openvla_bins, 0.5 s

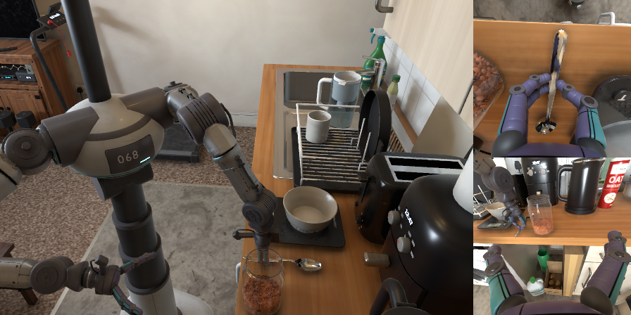R -164 236 642, 98 13 11, 1 58 -81, 83, tips 0 -64 87, 8 63 88, -8 63 88. L 69 245 832, 11 81 57, 16 -58 80, 6, tips 0 10 96, 8 -7 96, -8 -7 97. Camera 698, 0 -81 -59

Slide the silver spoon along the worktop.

128 128 128 128 128 128 255 128 128 128 128 128 128 128 128 128 97 128 128 127 102 110 0 128 128 128 128 128 128 128 128 128
